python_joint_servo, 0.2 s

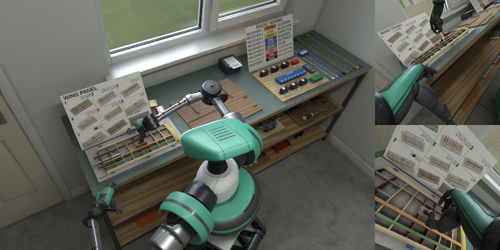R joints 106 38 -96 112 59 -92 100, 523 -100 955, 0 2 -100, 90 -43 -1, 15, tips 31 32 109, 16 81 114, 6 42 83, -10 39 69, -22 39 60. L joints 53 85 -63 118 124 -36 -43, 423 205 873, -4 -35 -93, -62 74 -26, 96, tips 15 12 123, 21 -106 124, 4 -106 125, -13 -107 122, -28 -104 102. Torso joints 222. Base. Camera -158 571 2106, 35 -57 -75, -83 -56 4
right.servo_j([1.852, 0.663, -1.673, 1.949, 1.025, -1.602, 1.739])
right.gripper.move(0.015)
right.move_thumb(0.031, 0.032, 0.109)
right.move_index(0.016, 0.081, 0.114)
right.move_middle(0.006, 0.042, 0.083)
right.move_ring(-0.010, 0.039, 0.069)
right.move_little(-0.022, 0.039, 0.060)
left.servo_j([0.922, 1.488, -1.092, 2.061, 2.169, -0.622, -0.742])
left.gripper.move(0.096)
left.move_thumb(0.015, 0.012, 0.123)
left.move_index(0.021, -0.106, 0.124)
left.move_middle(0.004, -0.106, 0.125)
left.move_ring(-0.013, -0.107, 0.122)
left.move_little(-0.028, -0.104, 0.102)
torso.move(0.222)
base.move(0.000, 0.000, 0.000)

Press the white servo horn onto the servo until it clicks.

right.gripper.move(0.034)
right.move_thumb(0.067, 0.087, 0.085)
right.move_index(0.022, 0.139, 0.102)
right.move_middle(0.004, 0.135, 0.116)
right.move_ring(-0.016, 0.112, 0.114)
right.move_little(-0.034, 0.082, 0.100)
